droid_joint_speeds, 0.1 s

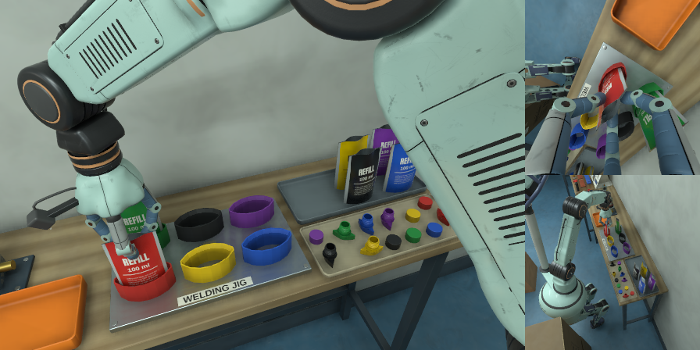R joints -26 21 88 -4 62 49, 453 223 123, -3 1 -100, 93 -36 -3, 24, tips 0 -19 146, 18 10 145, -18 10 145. Torso joints 166. Camera 33 278 523, 63 -48 -61, -63 -78 -4

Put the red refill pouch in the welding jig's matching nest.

[0.01, 0.02, 0.02, 0.00, -0.03, 0.00, 0.94, 0.000, -0.025, 0.015, 0.018, 0.005, 0.007, -0.015, 0.009, 0.010, 0.000]
